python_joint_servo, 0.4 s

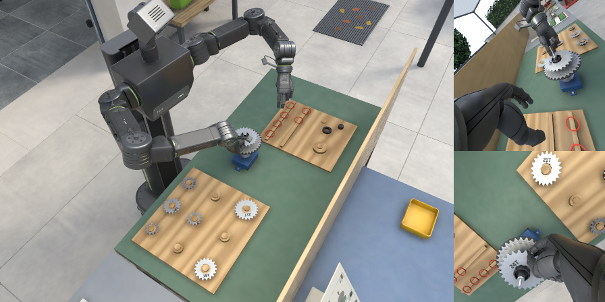R joints 104 25 -107 99 -57 53 -40, 456 70 172, -21 90 -38, 4 -38 -93, 0, tips 17 55 93, 17 61 106, 3 63 105, -8 27 57, -17 28 51. L joints 108 82 -98 115 107 -62 -17, 454 297 212, 0 0 -100, -66 75 0, 49, tips 13 -8 104, 20 -70 106, 5 -70 105, -9 -33 56, -18 -33 50. Torso joints 717. Base. Camera 1067 -626 1259, -45 44 -78, 74 67 -4
right.servo_j([1.818, 0.437, -1.873, 1.728, -0.997, 0.928, -0.705])
right.gripper.move(0.000)
right.move_thumb(0.017, 0.055, 0.093)
right.move_index(0.017, 0.061, 0.106)
right.move_middle(0.003, 0.063, 0.105)
right.move_ring(-0.008, 0.027, 0.057)
right.move_little(-0.017, 0.028, 0.051)
left.servo_j([1.883, 1.431, -1.707, 2.003, 1.867, -1.085, -0.304])
left.gripper.move(0.049)
left.move_thumb(0.013, -0.008, 0.104)
left.move_index(0.020, -0.070, 0.106)
left.move_middle(0.005, -0.070, 0.105)
left.move_ring(-0.009, -0.033, 0.056)
left.move_little(-0.018, -0.033, 0.050)
torso.move(0.717)
base.move(0.000, 0.000, 0.000)

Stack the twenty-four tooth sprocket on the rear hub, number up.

right.servo_j([1.887, 0.377, -1.926, 1.712, -0.994, 0.956, -0.662])
right.move_thumb(0.018, 0.059, 0.090)
right.move_index(0.017, 0.054, 0.105)
right.move_middle(0.003, 0.062, 0.105)
right.move_little(-0.016, 0.028, 0.052)
left.servo_j([1.885, 1.430, -1.706, 2.002, 1.868, -1.087, -0.303])
